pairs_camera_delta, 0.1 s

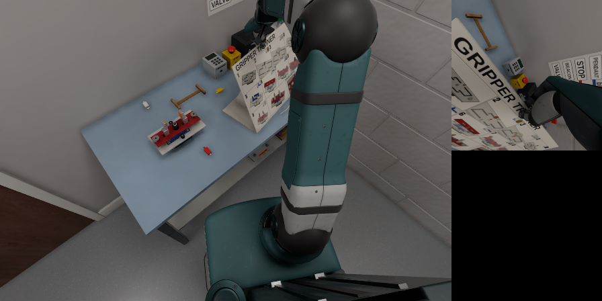R 131 -389 781, 44 28 85, -64 -57 52, 0, tips 13 40 123, 17 51 125, 7 45 63. Base. Camera 751, 0 -49 -87

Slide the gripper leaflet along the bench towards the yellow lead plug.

position x=-15 y=+9 z=-6 rotation rx=-0.8 ry=-0.7 rz=+0.4 grip=+1 thumb thumb_x=+8 thumb_y=+33 thumb_z=-18 index index_x=+7 index_y=-34 index_z=-21 middle middle_x=+0 middle_y=+0 middle_z=-1 | base forward=+0 left=+0 turn_left=+0.0
